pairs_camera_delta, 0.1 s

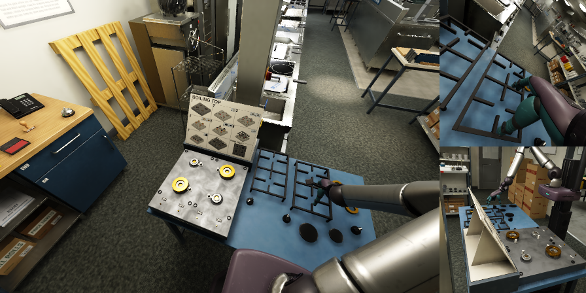R 474 230 819, 0 66 75, 50 -65 57, 95, tips 15 -8 124, 24 102 126, 6 102 126, -10 40 66, -21 39 60. Base. Camera 886, 0 -66 -75

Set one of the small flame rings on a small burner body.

position x=+67 y=+8 z=-2 rotation rx=+0.1 ry=+0.1 rz=+0.0 thumb thumb_x=+0 thumb_y=+0 thumb_z=+0 index index_x=+0 index_y=+0 index_z=+0 middle middle_x=+0 middle_y=+0 middle_z=+0 ring ring_x=+0 ring_y=+0 ring_z=+0 little little_x=+0 little_y=+0 little_z=+0 | base forward=+0 left=+0 turn_left=+0.0
